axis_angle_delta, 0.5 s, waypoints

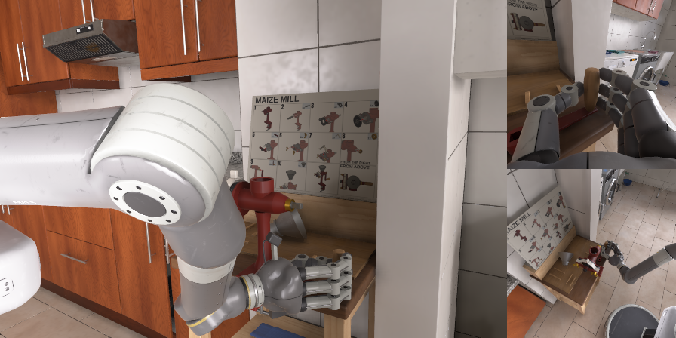R 623 -295 53, 90 -44 0, -44 -90 0, 20, tips 0 -23 175, 30 19 178, 0 20 178, -30 18 178. Base. Camera 10 -628 389, 73 66 -18, 66 -75 -4

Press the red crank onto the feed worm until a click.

position: -0.1 0.0 2.0; rotation: 0.97 0.01 0.25 3.0; gripper: 0.5; thumb: 0.0 3.0 -1.4; index: 0.0 -1.5 -0.6; middle: 0.0 -1.7 -0.6; ring: 0.0 -1.6 -0.6
base: 0.0 0.0 0.0
